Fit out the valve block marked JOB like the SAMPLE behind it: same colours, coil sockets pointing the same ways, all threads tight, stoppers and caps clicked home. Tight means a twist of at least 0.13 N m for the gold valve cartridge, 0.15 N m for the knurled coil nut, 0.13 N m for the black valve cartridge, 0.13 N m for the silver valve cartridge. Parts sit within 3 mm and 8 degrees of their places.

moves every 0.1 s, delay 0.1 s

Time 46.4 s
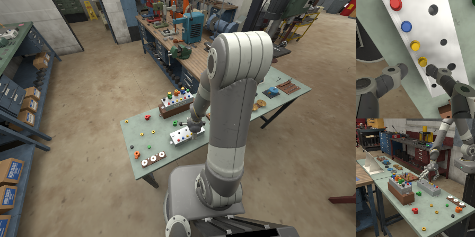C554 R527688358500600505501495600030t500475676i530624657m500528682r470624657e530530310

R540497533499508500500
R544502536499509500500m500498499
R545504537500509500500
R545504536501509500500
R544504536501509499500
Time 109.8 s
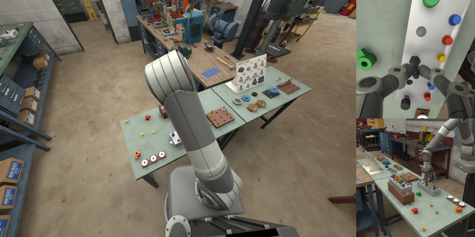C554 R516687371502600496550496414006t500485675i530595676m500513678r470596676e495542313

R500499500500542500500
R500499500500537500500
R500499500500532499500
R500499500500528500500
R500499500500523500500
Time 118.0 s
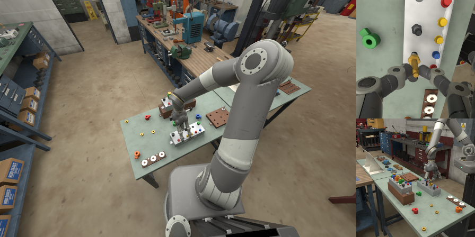C554 R502679364502600496548495413007t500483675i530596676m500514678r470596676e554540323

R500501499
R500502498
R500503498
R500503499
R499504500
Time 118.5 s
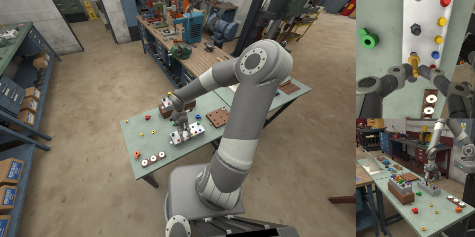C554 R502680363502600496548495413007t500483675i530596676m500514678r470596676e554540323

R499504501
R500504501
R501504500
R500505500
R500505500
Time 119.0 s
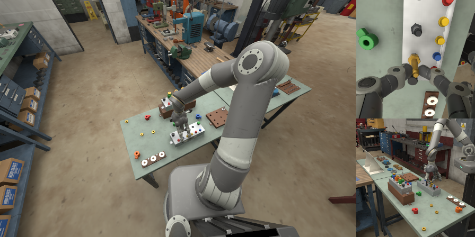C554 R502682364502600496548495413007t500483675i530596676m500514678r470596676e554541325

R499504500
R499504500
R500504500
R500504500
R499504499
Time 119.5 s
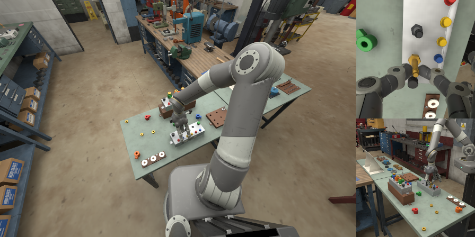C554 R501685364502600496548495413007t500483675i530596676m500514678r470596676e553543327

hold
hold
R500500500
hold
hold
hold
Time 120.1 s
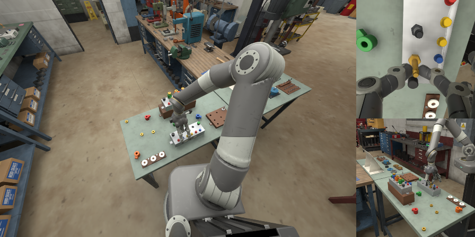C554 R501685364502600496548495413007t500483675i530596676m500514678r470596676e553543327

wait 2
R499501499501509500500t500517492i500502499m500472486r500502499
R499501499501522500500t500526486m500459475
R500501500500538500500t500527486i500500499m500458474r500501500
R500500500500550500500i500499500r500499501
R500500500500555500500t500527486i500498501r500498501
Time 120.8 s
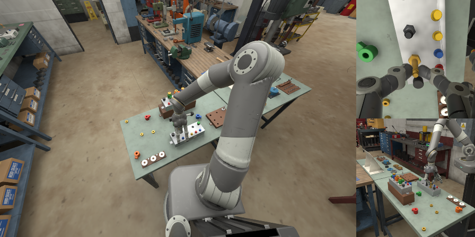C554 R501685364501600496517496402006t500484675i530597675m500513677r470597675e551541325

R500501500500555500500
R500501499500555500500
R500500499500555500500
R500501499501554500500
R500501499501554500500
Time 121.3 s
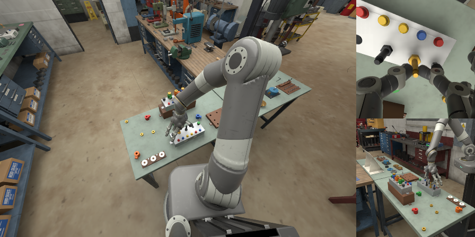C554 R501685364497600497422496437006t500484675i530595676m500513677r470595676e543537321

R500501499500554501500
R500501499500554501500
R500501499500554500500
R499501499499554500500
R499501499499554500500
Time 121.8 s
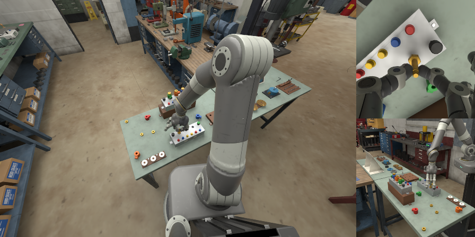C554 R502685364496600502407495536006t500484675i530595676m500513677r470595676e533534316

R499501499500554500500
R499501499500555500500
R499501499500554500500
R499501499500554500500
R499501499500556500500
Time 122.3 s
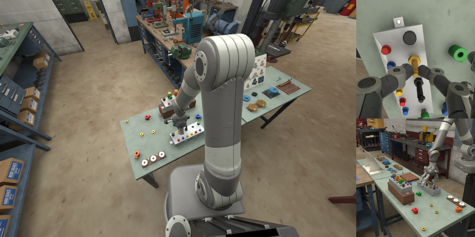C554 R502685364499600505485495599006t500484675i530595676m500513677r470595676e521532312

R498501499500557500500
R498501499500557500500
R499501500500557500500
R499501500500557500500
R499501500500556500500
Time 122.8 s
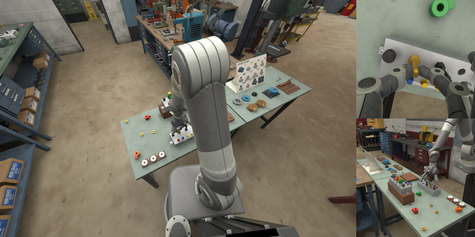C554 R502685364503600503581495558006t500484675i530595676m500513677r470595676e509533309

R499501500500557500500
R499501500500557501500
R499501500500557501500
R499502500500557500500
R500502500500557500500
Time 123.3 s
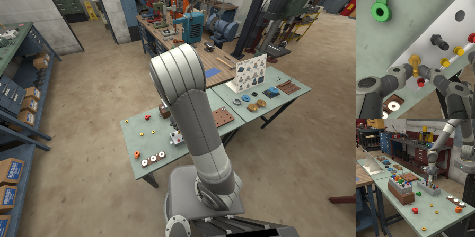C554 R501685364504600499589496454006t500484675i530595676m500513677r470595676e498536306

R500501500500556500500
R500502500500556501500
R500502500500552501500e484509498
R500501500500541500500
R500502500500527500500e485508497
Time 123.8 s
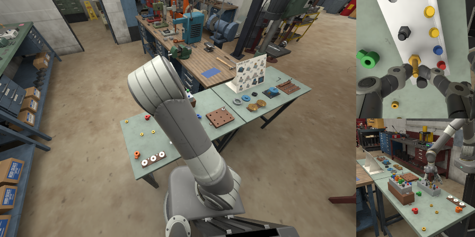C554 R501686364500600496502496400006t500484675i530595676m500513677r470595676e487541304

R500502500500512500500
hold
hold
R500500500500500500500
hold
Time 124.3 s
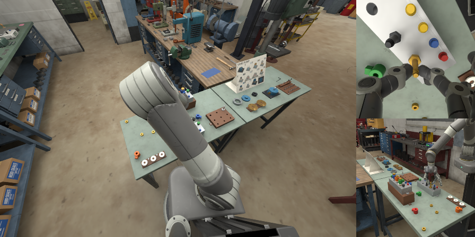C554 R501686364499600496477496403006t500484675i530595676m500513677r470595676e483543303

hold
hold
R500501500500498500500t500519491m500469483r500499500
R500502500500497500500t500506498m500490497r500499500
R500502500500495500500t500499500m500501500r500501500
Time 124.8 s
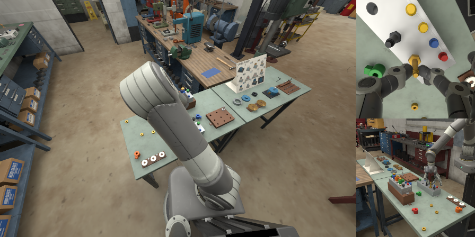C554 R502686364499600496478496403006t500484675i530595676m500513677r470594676e483543303

R500502500500490500500t500498500m500502500r500501500
R500502499500479500500t500497500m500503500
R500501499500468500500
R500500500500457500500
R500500500500449500500
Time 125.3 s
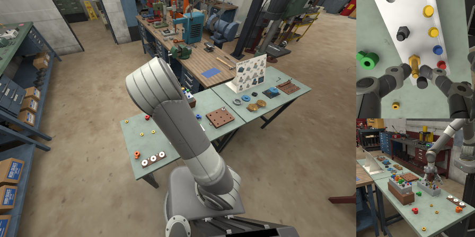C554 R502686364501600496518496402014t500480675i530595676m500517678r470596676e487542304

R500500500500447499500i500504498m500501500r500503498
R500499500500447500500i500516491m500502500r500516491
R500499500500447500500t500499500i500522487r500520489
R500500500500447500500i500519488r500519488
R500500499500447500500t500499501i500514490r500513490
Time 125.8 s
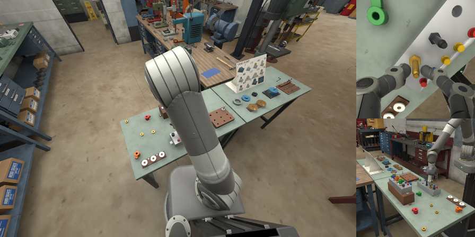C554 R501686364504600499594495465016t500480675i530613667m500519678r470613667e496537307

R500500499500447500500i500508493r500505495
R500500499500447500500i500505495r500507494
R500499500500447500500i500503497r500507494
R501500500500447500500r500507494
R501500499500447500500i500505496
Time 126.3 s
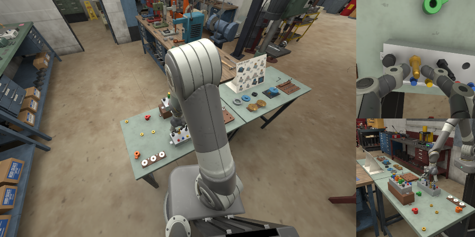C554 R501686364504600503578495563017t500479676i530620661m500519678r470621660e507534309

R501500499500447500500i500505496r500503497
R500500500500447500500
R500500500499447500500i500501499r500502498
R501500500499447500500i500501499r500504496
R501499501500447500500r500504496
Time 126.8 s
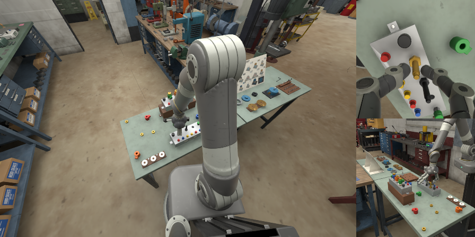C554 R501686364499600505485495599017t500479676i530623658m500519678r470622660e519533312

R501500500500447500500i500502498
R500500500500447500500r500504496
R500500500500447500500r500503497
R501500500500447500500
R501500501500447500500
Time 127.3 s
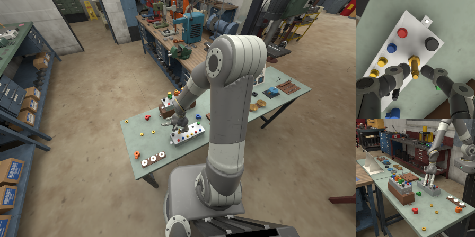C554 R501686364496600502408495538017t500479676i530623659m500519678r470622660e530533316

R500500501500447499500
R500500501500446499500
R500501500499446500500r500503497
R500500500499447500500
R500500500500447500500
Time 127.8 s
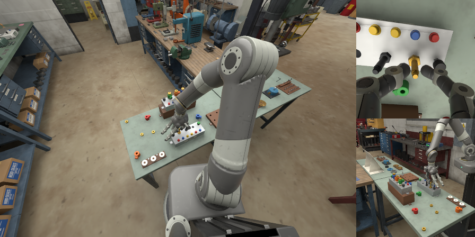C554 R502686364497600497421496439017t500479676i530623659m500519678r470621661e541537321

R499500500500449500500r500503497
R499500500500459500500
R500500500500470500500
R500500500500484500500r500503497
hold
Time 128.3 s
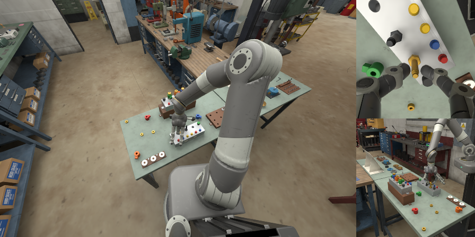C554 R502686364499600496486496401017t500479676i530623659m500519678r470619662e548540325

Rr500503497
Rr500507494
Rt500505500i500502498m500496500
Rt500506500m500495500
R500500500500501500500t500506500m500495500
R500500500500504500500t500500499m500495500
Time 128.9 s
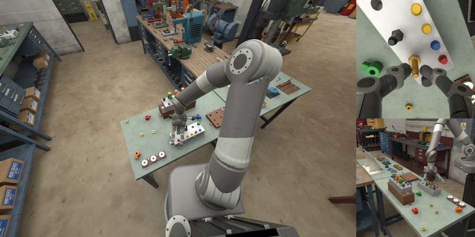C554 R502686364499600496487496401012t500481676i530622659m500516678r470624658e549541325

R500500500500508500500t500506497i500502498m500491496
R501501500500517500500t500518492i500499501m500475488r500496503
R501500500500528500500t500528486i500496504m500462477r500493506
R501500500500541500500t500530484i500493506m500459474r500493506
R500500499500550500500t500529485i500492506r500492506
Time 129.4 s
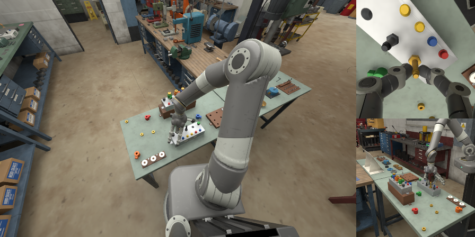C554 R502686364498600496461496408006t500484675i530620661m500514678r470621660e547539324

R500499499500553500500i500492506r500492506
R500499499500554500500i500493505m500459474r500492506
R500499499500554500500i500494504r500492505
R500499499500554500500
R500499499500554500500
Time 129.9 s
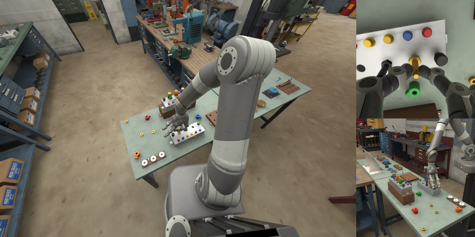C554 R502687364496600499401496484006t500485675i530609670m500513677r470609669e538536320

R499499499500554500500i500497502r500494503
R499499499500554500500i500497502r500493504
R499499499500554500500
R499499500500553500500r500495502
R499499500500553500500i500500499
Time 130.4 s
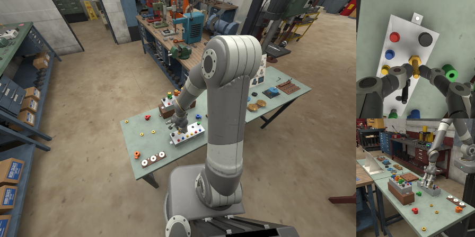C554 R502687364497600503438496578006t500485675i530604672m500514677r470600674e527533315

R499499500500554500500
R499499500500554500500i500499500r500498501
R499499500500554500500i500495503
R499499500500554500500i500493503m500458474
R499499501500554499500
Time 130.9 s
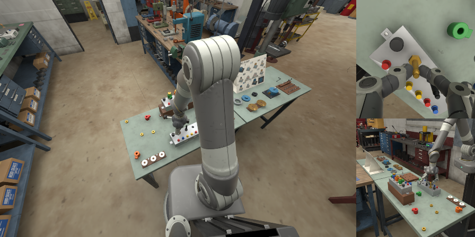C554 R502687364501600504536496593006t500485675i530602673m500514677r470596676e515533311

R499499501500554499500
R500499501500554500500i500497501
R500499501501554500500
R500499501500554500500
R500499501500554500500
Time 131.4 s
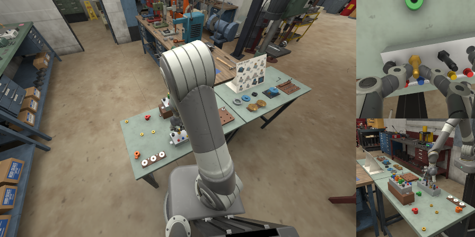C554 R502687364504600501599496515006t500485675i530595676m500513677r470595676e503535308

R500499501500553500500
R501499500500553500500
R501500500500554500500
R501500500500554500500
R501499500500554500500e483507495
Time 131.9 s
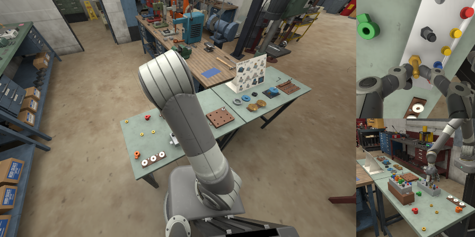C554 R502687364503600497562496422006t500485675i530594676m500514677r470595676e492539306

R501499500500552500500
R501499500500542500500
R500499500500529500500
R500499500500515500500
hold
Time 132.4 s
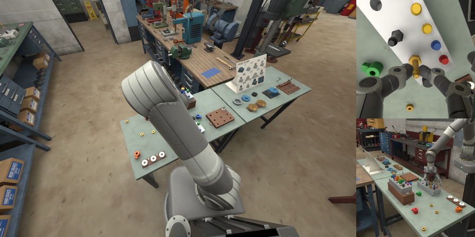C554 R502687364499600496482496402006t500485675i530594676m500514677r470595676e484544304

hold
R500499499500500500500
hold
Rt500515494m500477489
R500499499501499500500t500501500m500499500
R500499500501497500500t500499500m500501500
R500500500500494500500t500498500m500502500
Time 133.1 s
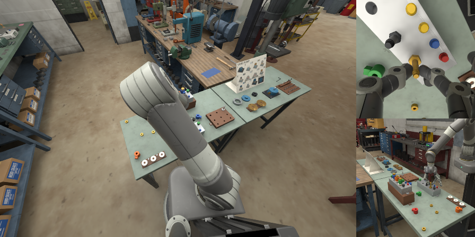C554 R502687364499600496478496403007t500484676i530594676m500514678r470595676e483544304

R500500500500485499500t500497499m500503499
R500500500500473499500
R500500499500462500500
R500500500500451500500i500509496m500501500r500508496
R501500500500445500500t500499500i500519490r500517491
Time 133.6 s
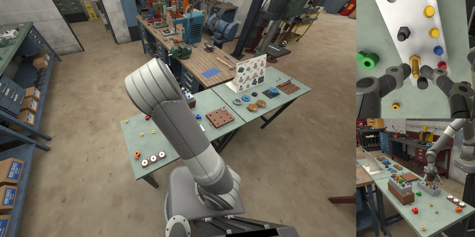C554 R502687364501600496518496402015t500480675i530594676m500518677r470595676e487542305

R500500500500444500500i500520489m500501501r500522486
R500499500500444500500t500499501i500517488
R500499500500444500500i500512491r500513490
R500500499500444500500i500508493
R500500499500444500500i500505496r500506496
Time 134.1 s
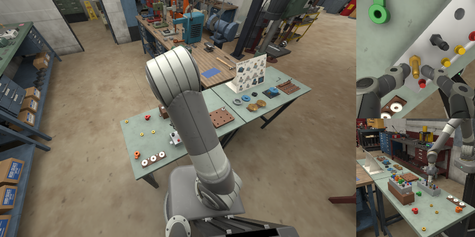C554 R502687364504600499595496470017t500479676i530619662m500519678r470619662e498537307

R500500499500444500500i500502498
R500499500500444500500i500504496r500501499
R501499500500445499500i500503497
R501500499500445500500i500503497
R500500499499444500500r500503497
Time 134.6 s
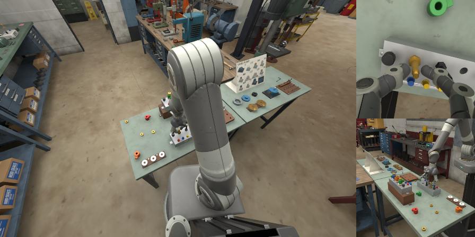C554 R502687364503600504570495571018t500479676i530622659m500519678r470623659e509534310

R501500500500444500500
R501500501500445500500
R500500500500445500500
R500500500500444500500
R501500500499444500500
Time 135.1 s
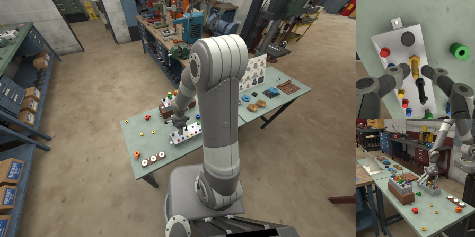C554 R502687364499600505470495595018t500479676i530622659m500519678r470622659e521533313

R501500500499444500500
R501500500500444500500
R500500501500444500500
R500500501500444500500
R500500501500444500500
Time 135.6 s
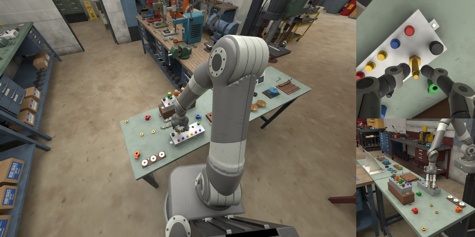C554 R502687364496600501402496517018t500479676i530622659m500519678r470622659e534535318

R500500500499444500500
R500500500500444500500
R500500500500445500500
R500500500500451500500
R500500500500463500500
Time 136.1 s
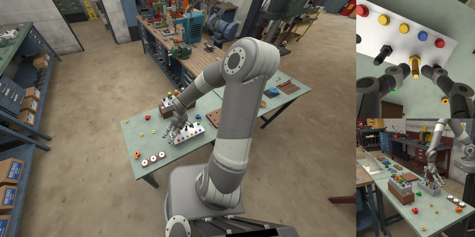C554 R502687364497600497439496421018t500479676i530622659m500519678r470622659e545539323

R500500500500477500500
hold
R500500500500499500500
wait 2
Rt500506500i500503498m500495500r500502498
R500500500500502499500
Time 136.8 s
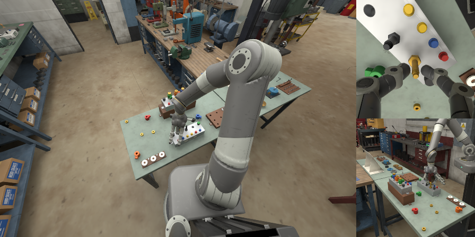C554 R502687364499600496474496404018t500479676i530622659m500519678r470622659e548540325

R500500500500504499500t500506500m500494500
R500500500500507500500t500500499m500494500r500503497
R500500500500517501500t500511495i500498502m500484493r500502498
R500500500500529500500t500522489i500493506m500468482r500498501
R500500500500541500500t500530484m500458472r500495504
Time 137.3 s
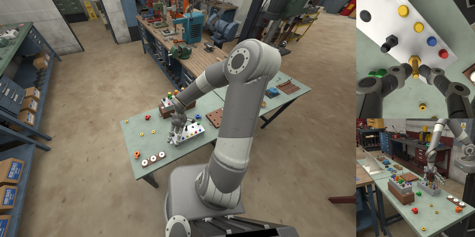C554 R502687364498600496460496409009t500483676i530624657m500514679r470621661e547540324

R500500500500551500500i500492506r500493505
R500499500500555500500t500529485i500492506r500495504
R500499500500556500500i500492506r500497502
R500499500501556500500i500492505
R500499500501555500500i500492505r500499500
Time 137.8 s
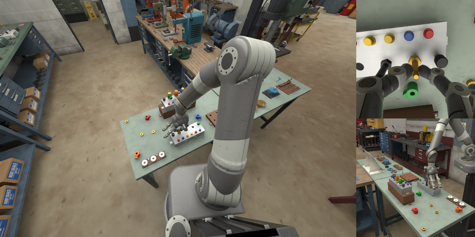C554 R502687364496600499402496480006t500484675i530612667m500513678r470609670e538536320

R500499500500555500500i500492505r500501499
R500499500500555500500i500492505
R500499500500555500500
R500499500500556500500
R500499500500556500500
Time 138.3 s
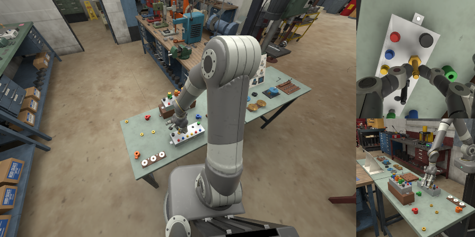C554 R502687364497600504435495576006t500484675i530601674m500513678r470603673e527533316

R500499500500555500500
R500499500500555500500
R500499500500555500500
R500499500500555500500
R500499500500556500500
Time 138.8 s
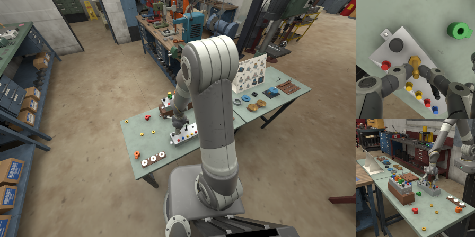C554 R502687364501600504537496593006t500484675i530599675m500513678r470603673e514533311

R500499500500555500500
R500499500500555500500
R500499500500555499500
R500499500500555499500
R500499500500556500500e484505496
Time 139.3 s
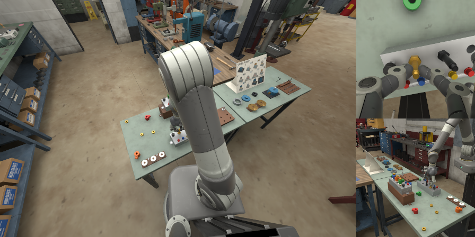C554 R502687364504600500599496512006t500484675i530599675m500513678r470603673e502536308

R500499500500555500500
R501499500500555500500
R500499500501554500500
R500499500501549500500
R500499500500543500500
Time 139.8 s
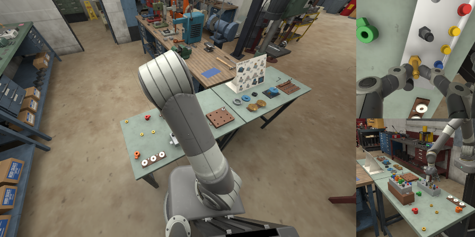C554 R502687364503600497558496418006t500485675i530599675m500514678r470603673e492540306

R500499500500537500500
R500499500500532500500
R501499500500528500500
R501499500500523500500
R501499500501513500500
